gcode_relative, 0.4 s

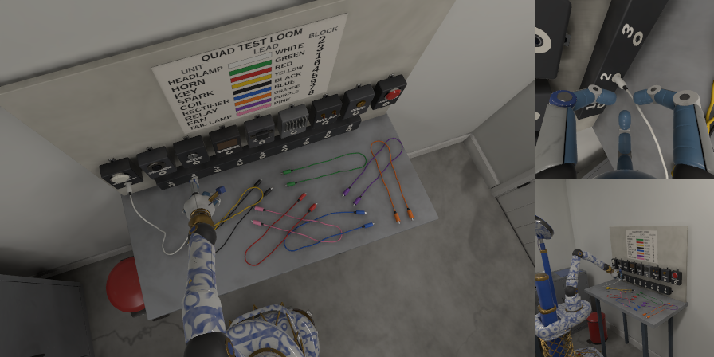R 653 39 98, 73 -2 -69, -69 1 -73, 27, tips 0 -21 132, 18 11 133, -18 11 133. Base. Camera 265 -72 1225, 30 -10 -95, -32 -95 0

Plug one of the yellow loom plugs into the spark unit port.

G91 G1 X-35.1 Y0.5 Z15.5
